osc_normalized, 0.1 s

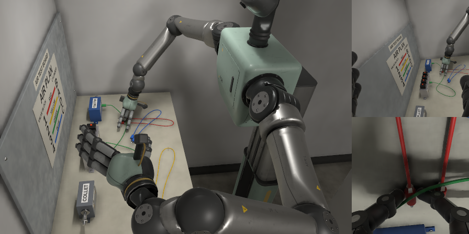R 517 -449 899, 34 -5 -94, 11 99 -1, 15, tips 0 -17 145, 23 102 129, 0 15 147, -23 99 132. L 511 358 1484, 28 -96 -10, -91 -23 -34, 126, tips 0 76 145, 23 -74 147, 0 -74 147, -23 -74 147. Base. Camera 472 839 1939, -15 -76 -63, -99 15 5

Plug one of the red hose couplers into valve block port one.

[0.000, 0.000, 0.000, 0.000, 0.000, 0.000, 1.00, 0.000, 0.008, 0.000, 0.000, 0.000, 0.000, 0.000, -0.009, 0.000, 0.000, 0.000, 0.000, 0.000, 0.000, 0.000, 0.000, 0.000, 0.000, -1.00, 0.000, 0.000, 0.000, 0.000, 0.000, 0.000, 0.000, 0.000, 0.000, 0.000, 0.000, 0.000, 0.000, 0.000, 0.000]
